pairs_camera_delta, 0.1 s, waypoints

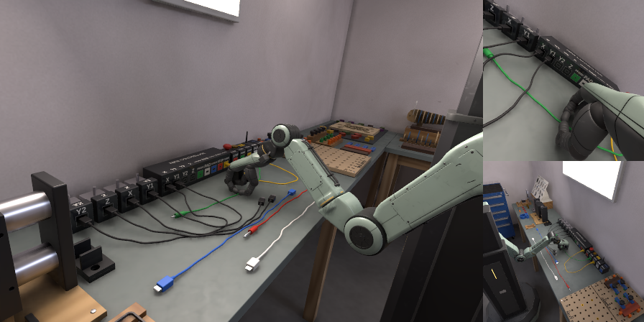R -7 113 980, -12 95 30, -82 -26 50, 0, tips 23 47 129, 26 64 130, 8 52 80, -13 49 72. Base. Camera 425, 9 -94 -33

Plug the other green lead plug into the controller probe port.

position x=+2 y=-4 z=+0 rotation rx=-0.1 ry=+0.3 rz=+0.0 thumb thumb_x=+1 thumb_y=+9 thumb_z=-4 index index_x=+1 index_y=-9 index_z=-4 middle middle_x=+0 middle_y=+1 middle_z=-4 ring ring_x=-1 ring_y=+2 ring_z=-4 | base forward=+0 left=+0 turn_left=+0.0
